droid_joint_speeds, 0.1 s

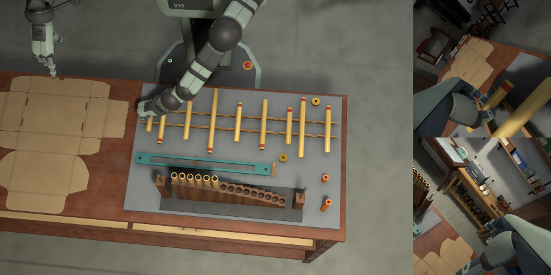R joints 165 16 33 55 78 -55 -65, 489 -280 534, 0 0 -100, 100 0 0, 60, tips 13 -11 103, 13 88 104, 5 37 63, -9 34 56. L joints 118 -13 29 90 -15 -13 -62, 430 -126 42, 0 0 -100, 0 100 0, 5, tips 13 -26 104, 13 -52 105, 6 -36 59, -8 -34 53. Torso joints 675. Base. Camera 1064 211 1664, -33 -8 -94, -10 99 -5

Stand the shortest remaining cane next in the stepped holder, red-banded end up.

[-0.01, 0.03, 0.05, 0.04, -0.01, 0.06, 0.04, 0.26, 0.000, 0.000, 0.000, 0.000, 0.000, 0.000, 0.000, 0.000, 0.000, 0.000, 0.000, 0.000, -0.02, 0.48, 0.09, 0.13, -0.11, -0.03, 0.12, 1.00, 0.000, 0.000, 0.000, 0.000, 0.000, 0.000, 0.000, 0.000, 0.000, 0.000, 0.000, 0.000, 0.008, 0.000, 0.000, 0.00]
